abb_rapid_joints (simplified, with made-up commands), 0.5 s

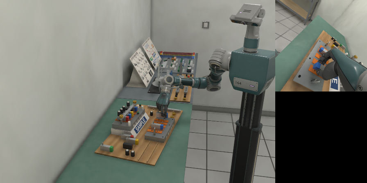R joints -43 20 60 114 78 -80 -59, 186 -453 96, -1 1 -100, 93 37 0, 15, tips 15 32 124, 24 61 125, 6 62 125, -10 43 56, -22 42 51. Torso joints 842. Base. Camera 1581 572 959, -69 -62 -38, -67 74 -1
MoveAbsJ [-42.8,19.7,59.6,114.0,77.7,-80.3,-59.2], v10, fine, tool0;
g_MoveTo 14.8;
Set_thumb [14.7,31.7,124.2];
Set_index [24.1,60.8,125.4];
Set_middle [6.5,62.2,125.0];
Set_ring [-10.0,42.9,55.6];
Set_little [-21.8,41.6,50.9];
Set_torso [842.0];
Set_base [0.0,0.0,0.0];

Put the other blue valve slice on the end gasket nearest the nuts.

MoveAbsJ [-42.6,19.3,59.0,113.4,77.2,-79.7,-60.1], v20, fine, tool0;
g_MoveTo 0.3;
Set_thumb [18.7,50.7,117.2];
Set_index [22.2,49.4,121.7];
Set_middle [5.5,53.4,121.1];
Set_ring [-10.4,42.3,55.7];
Set_little [-21.2,40.8,51.8];
